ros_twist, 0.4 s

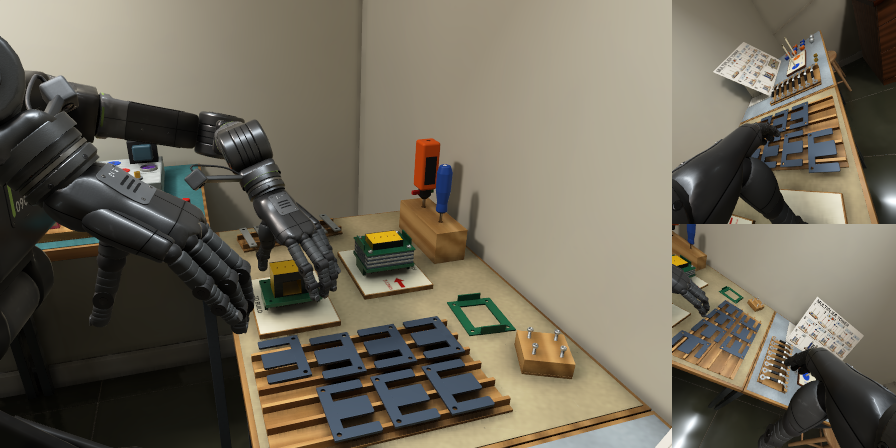R 356 -381 275, 0 -1 -100, 100 0 0, 96, tips 15 -12 123, 21 106 124, 4 106 125, -13 107 122, -28 104 102. L 461 -75 113, 5 -7 -100, -59 80 -8, 96, tips 15 23 117, 21 -116 118, 4 -117 119, -13 -117 116, -27 -112 97. Base. Camera 455 -765 529, 10 90 -42, 99 -11 0

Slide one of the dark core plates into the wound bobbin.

right_twist: {linear: {x: 0.001, y: 0.000, z: 0.000}, angular: {x: 0.00, y: 0.00, z: 0.00}}
right_gripper: {position: 0.096}
right_thumb: {thumb_x: 0.000, thumb_y: 0.000, thumb_z: 0.000}
right_index: {index_x: 0.000, index_y: 0.000, index_z: 0.000}
right_middle: {middle_x: 0.000, middle_y: 0.000, middle_z: 0.000}
right_ring: {ring_x: 0.000, ring_y: 0.000, ring_z: 0.000}
right_little: {little_x: 0.000, little_y: 0.000, little_z: 0.000}
left_twist: {linear: {x: -0.002, y: -0.121, z: -0.093}, angular: {x: 0.01, y: -0.01, z: -0.69}}
left_gripper: {position: 0.096}
left_thumb: {thumb_x: 0.000, thumb_y: 0.000, thumb_z: 0.000}
left_index: {index_x: 0.000, index_y: 0.000, index_z: 0.000}
left_middle: {middle_x: 0.000, middle_y: 0.000, middle_z: 0.000}
left_ring: {ring_x: 0.000, ring_y: 0.000, ring_z: 0.000}
left_little: {little_x: 0.000, little_y: 0.000, little_z: 0.000}
cmd_vel: {linear: {x: 0.000, y: 0.000}, angular: {z: 0.000}}
